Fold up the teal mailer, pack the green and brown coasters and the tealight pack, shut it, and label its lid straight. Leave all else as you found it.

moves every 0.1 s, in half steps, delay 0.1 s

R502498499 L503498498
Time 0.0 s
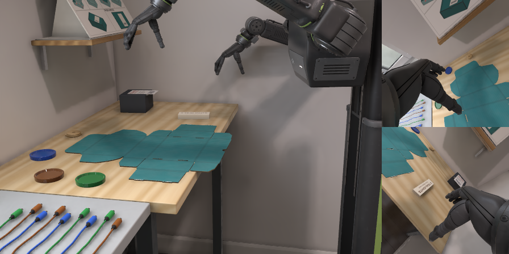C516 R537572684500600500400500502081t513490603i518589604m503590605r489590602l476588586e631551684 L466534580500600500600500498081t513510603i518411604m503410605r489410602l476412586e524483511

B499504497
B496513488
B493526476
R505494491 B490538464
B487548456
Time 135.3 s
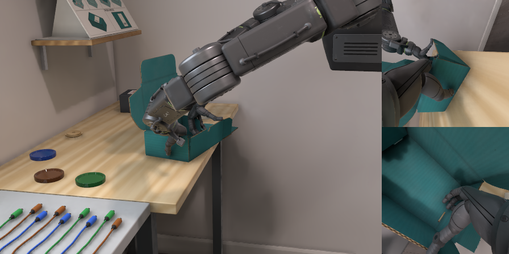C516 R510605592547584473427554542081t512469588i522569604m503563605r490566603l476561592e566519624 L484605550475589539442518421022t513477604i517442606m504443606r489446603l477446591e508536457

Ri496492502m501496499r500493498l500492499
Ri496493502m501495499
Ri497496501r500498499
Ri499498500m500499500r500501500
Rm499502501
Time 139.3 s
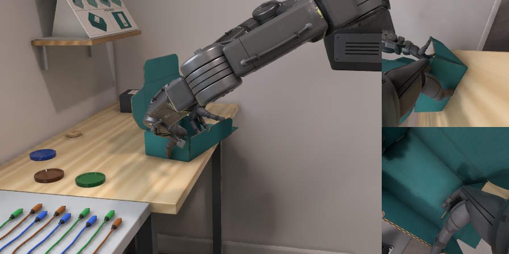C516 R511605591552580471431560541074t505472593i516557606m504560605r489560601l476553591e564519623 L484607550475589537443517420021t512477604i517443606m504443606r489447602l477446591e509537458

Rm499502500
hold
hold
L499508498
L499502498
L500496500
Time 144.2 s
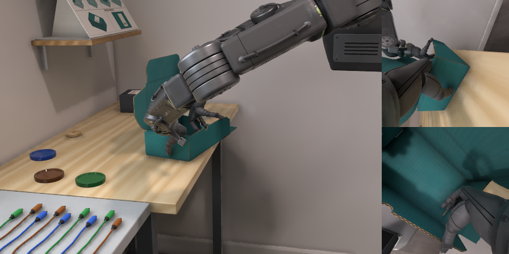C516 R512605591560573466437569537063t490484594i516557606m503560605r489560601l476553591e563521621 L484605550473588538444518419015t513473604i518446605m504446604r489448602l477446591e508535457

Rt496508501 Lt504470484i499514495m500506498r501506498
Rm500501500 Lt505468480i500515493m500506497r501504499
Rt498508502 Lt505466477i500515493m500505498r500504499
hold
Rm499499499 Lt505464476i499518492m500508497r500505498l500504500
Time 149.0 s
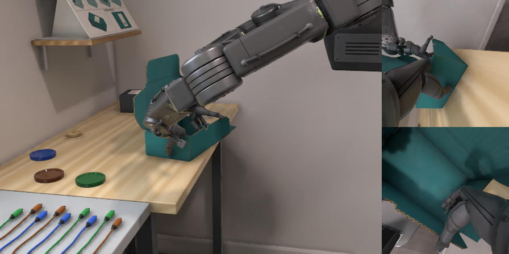C516 R513604591561571466438570535065t500481597i516557606m504560607r489560601l476553591e563521621 L483607550474589538446519418005t512468603i517451604m504450604r490451602l476449592e509537458

Rt494498497
Rt493499497m499502498
hold
hold
Rm500502500
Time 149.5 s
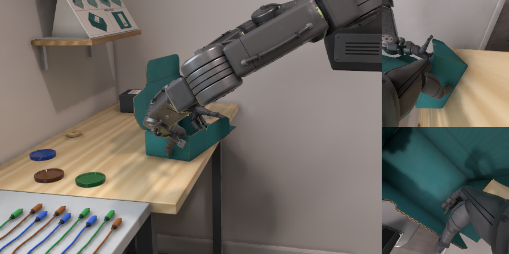C516 R512604591561571466438570535066t498480596i516557606m504560606r489560601l476553591e563521621 L483607550474589538446519418005t512468603i517451604m504450604r490451602l476449592e509537458

hold
Rm500503500
hold
Rm500501499
R497502503501500502500m500499499
R497504503504500505500m500497499
R495504504504500507500m500496500
R495504504504500507500m500496501
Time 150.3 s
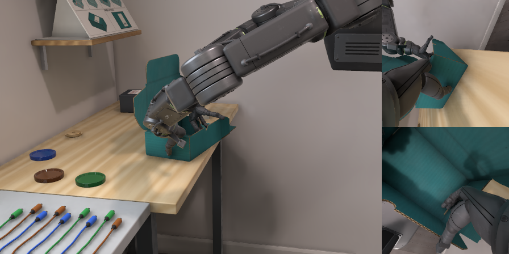C516 R512604591560573467437568536066t497481596i516557606m503561604r489560601l476553591e563521621 L483607550474589538446519418005t512468603i517451604m504450604r490451602l476449592e509537458

Rm500497502
Rm500500502
Rm500502500
hold
Rt500500501m500502499
L501528504t502489497i500504499
L501522504t502491497i500503499m499500500r500501500
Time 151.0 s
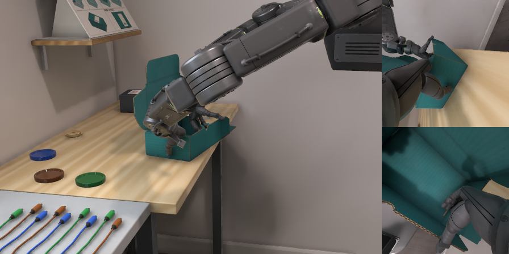C516 R512605591558575468435566537065t497481596i516557606m504560605r489560601l476553591e564521622 L483607550474589538446519418005t512468603i517451604m504450604r490451602l476449592e509537458

Rt496500498 L503514503t502493498i500502499m500499500
L503508503t502494498i500501499
L504502505t502495499i500501500
Rt499501500
Rt501502501 L503502503t501495499i500501500
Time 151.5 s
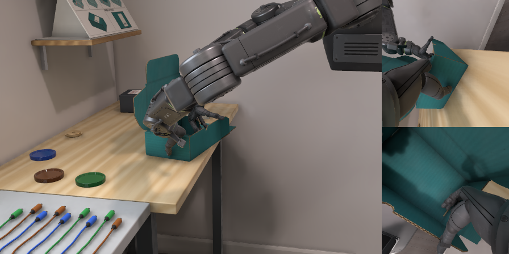C516 R511605591558575468435566538066t494480595i516557606m504561605r489560601l476553591e564521622 L483607550474589538445519418007t512469603i517450604m504449604r490451602l477449592e508537457

Rt502503502
Lt500495499
Rt500502501
Rt498502501 Lm500499501l500499500
Rt496502500
Rt494502499
Rt492503497 Lt500496499
Rt491504496
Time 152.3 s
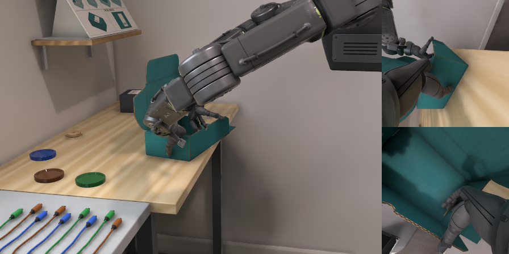C516 R511604591558575468435566537065t494481596i516557606m504561605r489560601l476553591e564520622 L483606550473589538445518419008t513470603i517450605m504448605r490450602l477448592e508537457

hold
Lt500497499i500501500r500501500
Lt500499500r500501500
Lt500501500i500499500r500499500
Lt500501500m500498500r500498500l500498500
Lt500502500i500498500m500497500r500497500l500497500
Lt500502500i500497500m500496500r500497500l500496500
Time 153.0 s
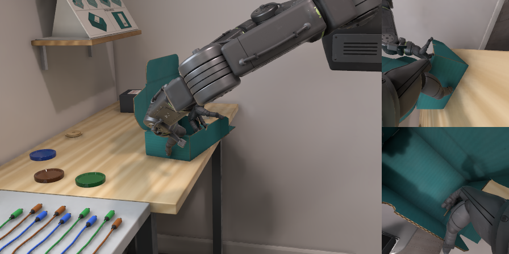C516 R511605591558575468435566538063t486484592i516557606m504561605r489560601l476553591e564520622 L483606550474589538445519419011t512471604i517449605m504447605r490449603l477447592e508537457

Lt500506500i500494500m500495500r500494500l500493500
Lt500506500i500493500r500493500l500494500
Lt500506500i500493500
Li500496501l500498500
Lt500502501i500499501
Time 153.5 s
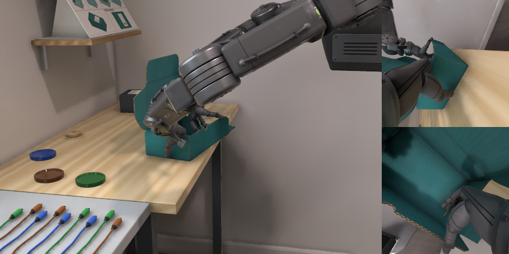C516 R511605591558575468435566538063t486484592i516557606m504561605r489560601l476553591e564520622 L483606550474589538445519419024t512478604i517441605m504442605r490442603l477440592e509537457

hold
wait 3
L501508502
L501512504
L501518504499498502500
L501522504
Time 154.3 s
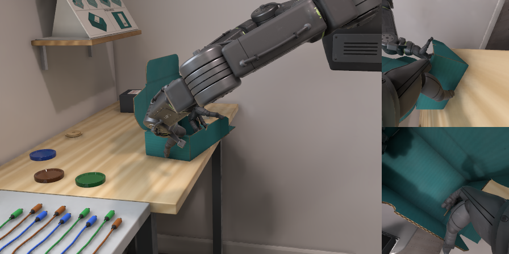C516 R511605591558575468435566538063t486484592i516557606m504561605r489560601l476553591e564520622 L483607551474588539445519419026t512480605i517440606m504442605r490441603l477439592e509537457

L501526504i500502500
L501528504
L501528504
Rt514496505
Rt515495505 L499528502
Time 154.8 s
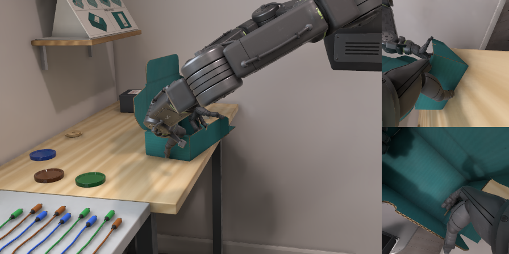C516 R512605591558575468435566538062t486484592i516557606m504561605r489560601l476553591e564521622 L483607551474589538446519418025t512480605i517442606m504442605r490441603l477439592e509538458

Rt515495504m499500500
Rt514497502
Rt509499501
Rt497501500m500500499
Rt510498500
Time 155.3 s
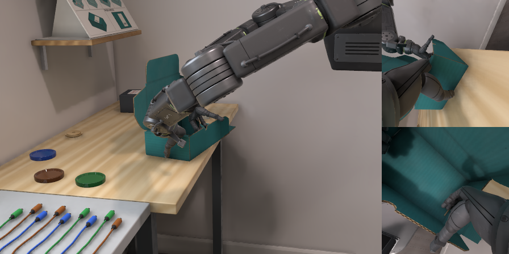C516 R512605591558575467435566537068t507479598i516557606m503561605r489560601l476553591e564521622 L483607551475589538446519418025t512480605i517442606m504442605r490441603l477439592e509538459

Rt512497500
Rt522495498m501501501
Rt522494495
Rt520492492m501501502
Rt511491491m500500501
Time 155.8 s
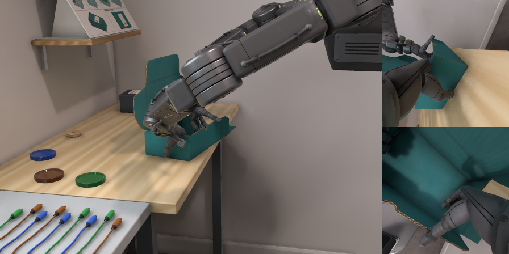C516 R512605591558575467435566537070t530477597i516557606m504562605r489560601l476553591e564521622 L483607551475589538446519418025t512480605i517442606m504442605r490441603l477439592e509538459

Rt503497497m499499500
Rt500502502
Rt500504504m499499499
Rm499499498
hold
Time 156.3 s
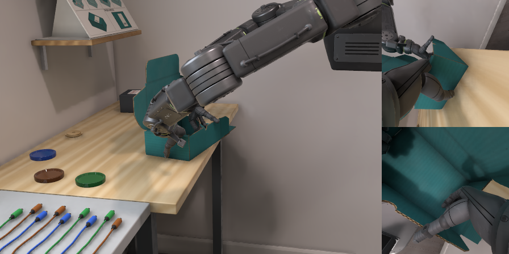C516 R512605591558575467435566537068t537479597i516557606m503561605r489560601l476553591e564521622 L483607551475589537446519418025t512480605i517442606m504442605r490441603l477439592e509538459

Rt501494495
Rt504494495m500501500
Rt504496496m501502501
Rt503500499m501503502
Rt501502501m501503503
hold
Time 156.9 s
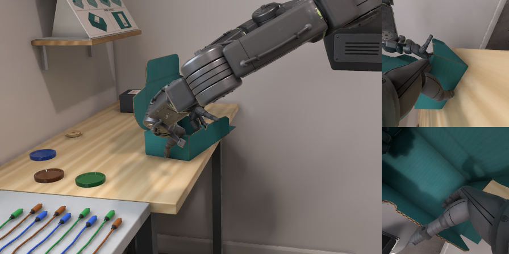C516 R512605591558575467435566537074t541474592i516557606m504562606r489560601l476553591e564521622 L483607551475589537446519418025t512480605i517442606m504442605r490441603l477439592e509538459

R498502501m500500501
Rm499498499
hold
Rm499496497 L502528499502500506500
Rm499496496
Rm499497496
R498502501501500502500m499500498
R498502501504500505500m500503502
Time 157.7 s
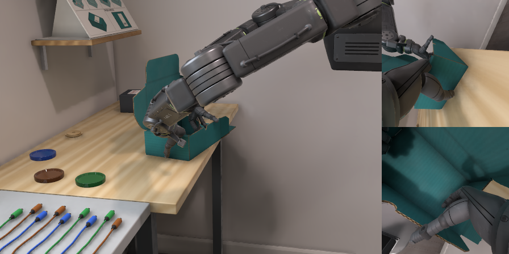C516 R512605591557575467435566537070t541475593i516557606m503558602r489560601l476553591e564521622 L483607552475589537446520418025t512480605i517442606m504442605r490441603l477439592e509538459

R498500501504500507500m501505504 L502524499
R498500501 L502520499
Rm501504503 L502514499
Rm501502503 L502508499e499498498
Rm500500502e495494497 L502504499
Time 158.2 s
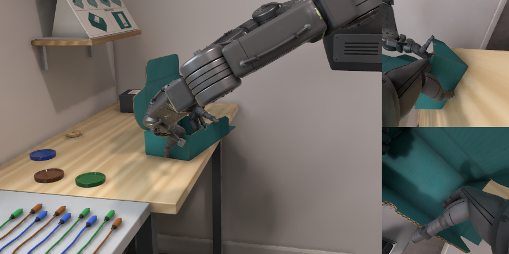C516 R511605592555578469433563539073t541475593i516557606m504564607r489560601l476553591e564520623 L483607552475589537446519418025t512480605i517442606m504442605r490441603l477439592e509538459

Rm499497499 L502500499
Rm499497498 L504498499
L504498501
hold
Rm499500500
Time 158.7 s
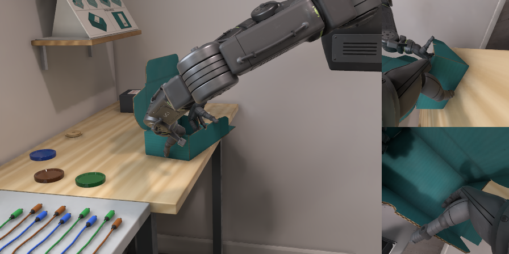C516 R511605592555578469433563539071t541475593i516557606m504560606r489560601l476553591e564519623 L483606552473589538446519418025t512480605i517442606m504442605r490441603l477439592e508536458

Rr500499500
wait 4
R504500499
R506500498
hold
Rm499500500
Rr500499500
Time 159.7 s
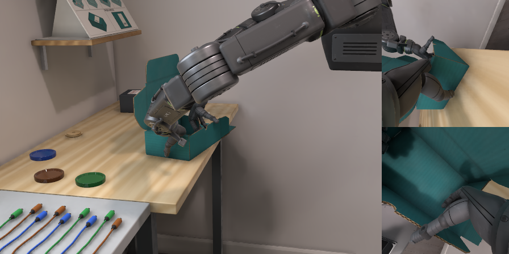C516 R511605592555578469433563539071t541475593i516557606m503561606r489559601l476553591e565519623 L483606552473589538446518418025t512480605i517442606m504442605r490441603l477439592e508536458

hold
R502498499
R502496499501500502500
R502494499503500503500
hold
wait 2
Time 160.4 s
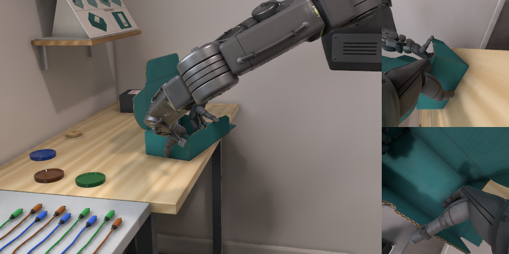C516 R511605592554579469432562539071t541475593i516557606m502561606r489558601l476553591e565519624 L483606552473589538446519418025t512480605i517442606m504442605r490441603l477439592e508536458

Ri501508499m500506501r500506500l500507500
Ri501512499m499516500r500515500l501511500
Ri501513499r501517501
Ri501511500m499515499r502518500
Rm499516498r502518497
Rm498517498r501514496
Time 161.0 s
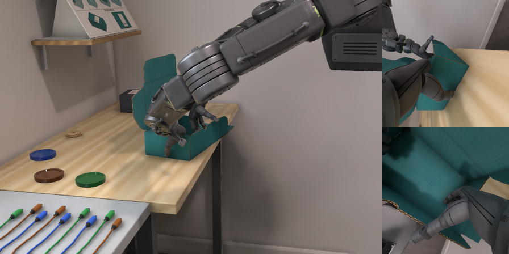C516 R511604592554579469432562539081t541475593i517571605m502571606r489576602l477564591e565518624 L483606552473589538446518418025t512480605i517442606m504442605r490441603l477439592e508536458

Ri500506499m498515499r499508497
Ri500506499m497510501r498500499
Ri499506498m497505502
Rm497500503r499499499
Ri500504499m498498503r499501499 L500500500
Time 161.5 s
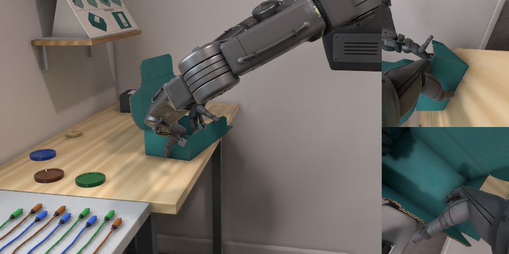C516 R511604591553579470432561540081t541475593i518575605m502576606r488583599l477564591e565518624 L483606552473589538446518418025t512480605i517442606m504442605r490441603l477439592e508536458

Ri500502501m498497503
Ri501500502m499497502r499501499
Ri501498502m500499500
Rm501501497r499501499
Ri501498501m502507496
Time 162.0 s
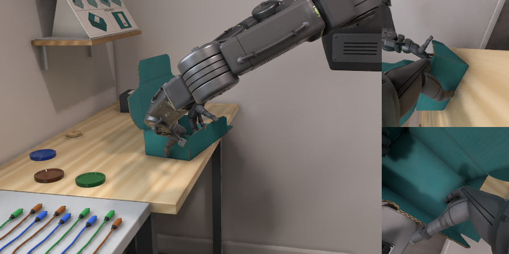C516 R511604592553580470431561540081t541475593i518574606m501571609r486583597l477564591e565518624 L483606552473589538446518418025t512480605i517442606m504442605r490441603l477439592e508536458

Ri500501500m503509496r499501499
R506506498501500504500i500503499m502508496r499500499
R508508498505498509500i499507497m501504498r499500499
R510508497508500512500i499508496m499501501
R507508496508500512500i498510497m497494504
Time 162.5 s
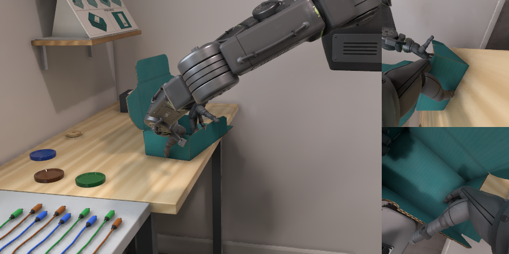C516 R511604592551580470430559540081t541475593i518572606m504577603r485584596l477564591e566518625 L483606552473589538446518418025t512480605i517442606m504442605r490441603l477439592e508536458

R507506496505500509500i498510498m496491504
R506506498i499506501m495491504
Ri500500502m497492503r499501499
Ri502494503m499497502
Ri503492503m502504500
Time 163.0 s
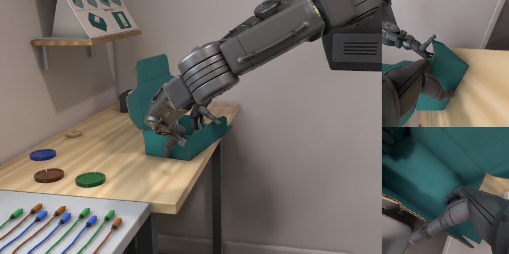C516 R511605591545586474425552542081t541475593i516575604m499567608r484584596l477564591e567517626 L483606552473589538446518418025t512480605i517442606m504442605r490441603l477439592e508536458

Ri503492502m505510497r499500499
Ri502499502m507509497r499500499
Ri500494499m507507496r505496504l500494500
Ri498495498m505500496r506494506l500493500
Ri497500498m502495497r505493505
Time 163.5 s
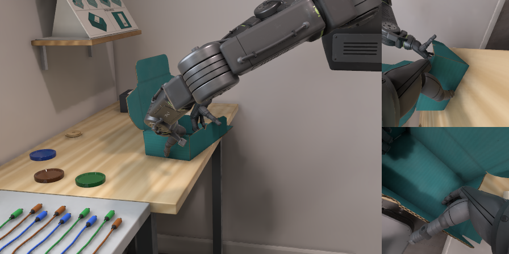C516 R512605592545585474426552542080t541475593i519566607m506571605r484584595l477563591e567517626 L483606552473589538446518418025t512480605i517442606m504442605r490441603l477439592e508536458

Rt501500500i499501499r504493505
Rt502500500i500502500r503492504
Rt503501499r504492504
Rt501499498r502489502
Rt500497497r501491501
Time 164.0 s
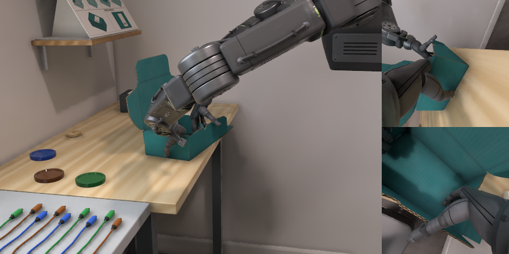C516 R512605591545585474426552542075t542477594i518563605m508567602r490574603l477557591e567517626 L483606552473589538446518418025t512480605i517442606m504442605r490441603l477439592e508536458

Rt496499500m501498499r501493501
Rt497501502
Rt498502502
Rt500502502r500499500
Rt499501501
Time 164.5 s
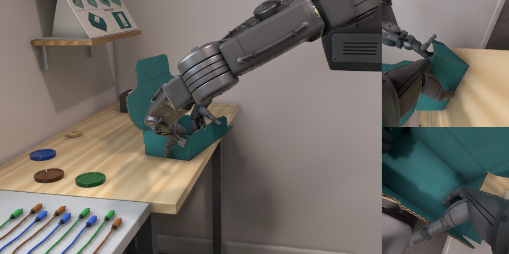C516 R512605591546585474426553542078t541474592i518563605m508566602r492563605l477557591e567517626 L483606552473589538446518418025t512480605i517442606m504442605r490441603l477439592e508536458

Rt499501501
Rt498501501
R502502499
R502504499t498501501
R504504499
R506504498
R506506498
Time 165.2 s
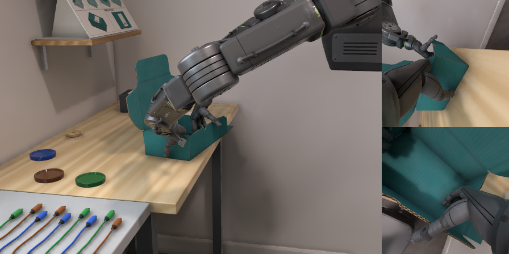C516 R512606591546585474426553542075t540477594i518563605m508566601r492563605l477557591e567518626 L483606552473589538446518418025t512480605i517442606m504442605r490441603l477439592e508536458

R508506498
Ri500502500
Ri499503500
Ri499504500
Ri499506500
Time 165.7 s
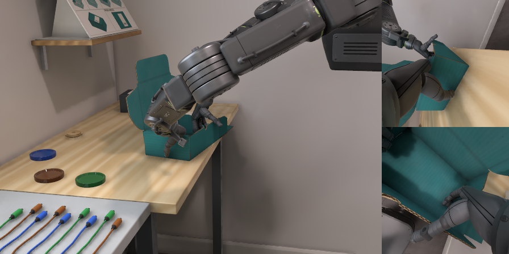C516 R512606591545585473426553542075t540477594i518563605m508566601r492563605l477557591e567518626 L483606552473589538446518418025t512480605i517442606m504442605r490441603l477439592e508536458

Ri499507501
Ri499508501
hold
Lt501496500i500504500m500502501r500504499l500503500
Ri500502500 Lt501494500i500506500m500504501r500506499l500505500
Ri500503500 Li500506500m500505500l500505500
Lt500495500i500507500m500506500r500505500l500505500
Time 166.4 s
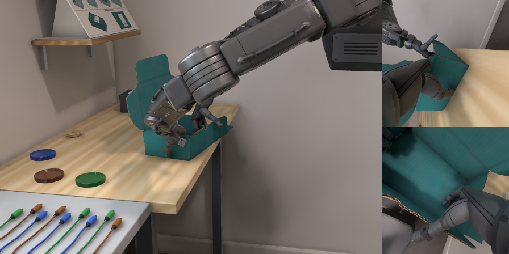C516 R513606591545585473426552542075t540477594i518563605m508566601r492563605l477557591e567518626 L483606551473589538446518418020t513477605i517445606m504443606r490444602l477442592e508536458

Ri500505500 Lt500495500i500507500m500506500r500504500l500505500
Ri500506501 Lt500499500i500507500m500506500r500504500l500505500
Ri500507501 Lt500500499i500507499m500506499r500504500l500505500
Li500502499m500506499r500504500l500505500
Ri500501500 Lm500505500r500504500l500505500
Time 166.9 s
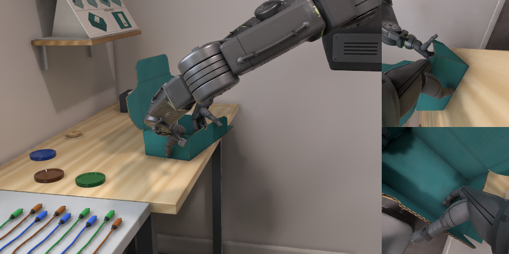C516 R513606591545585473426553542075t540477594i518563605m508566601r492563605l477557591e567518626 L483606552473589538446518418008t513475605i518454606m504453605r490451602l477450592e508536458

Ri499502500 Lt501489497i500506498m500501499r500507500l500508500
Ri499504500 Lt503472488i499516493m500505496r500507500
Ri499505500 Lt506459476i498524487m501510493l501503499
Ri499506500 Lt507457472i498525485m501511493r501507496l503505498
Ri499507500 Lr502509496
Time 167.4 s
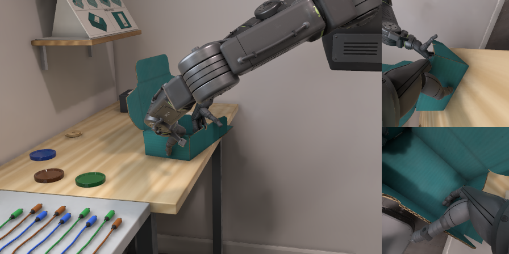C516 R513606591545585473426553542075t540477594i518563605m508566601r492563605l477557591e567518626 L483607552473589538445518418004t513472604i516456605m504455604r489456603l476455593e508536458

Lt506459473i498525486l502505498
Lr501508496
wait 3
L502504499
L502506499r502508496l503504498
hold
hold
R502496499
R502486501
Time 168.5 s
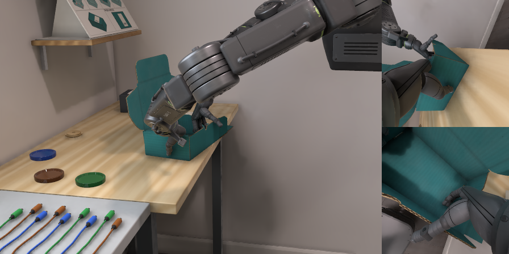C516 R513606591545585473426553542076t540477594i518564605m508566601r492563605l477557591e567518626 L483606552473589538445518418003t514472604i518456605m507456604r490457603l477455592e508536458

R498472507504494505500i500500501
R494462514505488511500i500498500
R488452522509480516500e513468517
R485446527510478520500e516462518
R481436526509480518500e515460516
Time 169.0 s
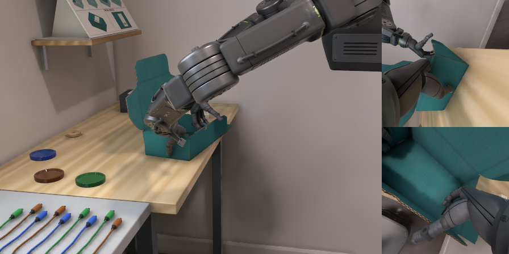C516 R511600593542588479421547538075t539477595i518564605m508566601r492563605l477557591e569514628 L483606552473589538445518418003t514472604i518456606m507456604r490457603l477455592e508536458

R480434524506486513500e515464515 Li497524486m497511494r501509495l503503499
R486450517502492508500e506474507
Re503488503
hold
hold
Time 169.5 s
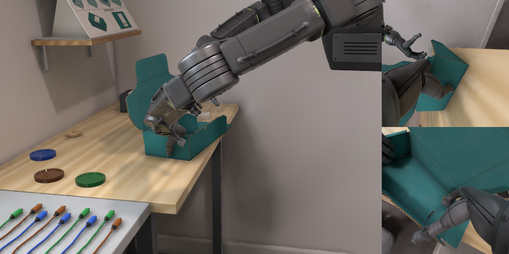C516 R508589598535593487413538532075t539477595i518564605m508566601r492562605l477557591e572507631 L483606552473589538445518418003t514472604i518456606m506456604r490457602l478455592e508536458

hold
R502506506500490500500
R503512510500482500500
R503522512499482496500
R504530507497490490500
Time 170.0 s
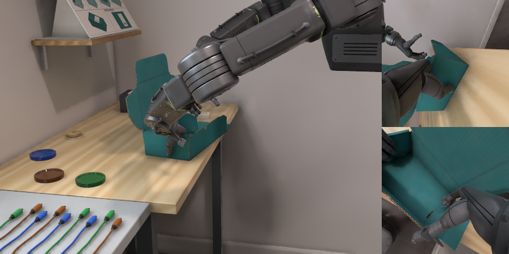C516 R508590599536593489411538527075t539477595i518564605m508566601r492562605l477557591e573507632 L483607552473589538445518418003t514472604i518456606m506456604r490457602l478455592e508536458

R504534501496496485500
R505534494496502480500
R506532492494506473500
R505530488490510465500
R504526486488512466500
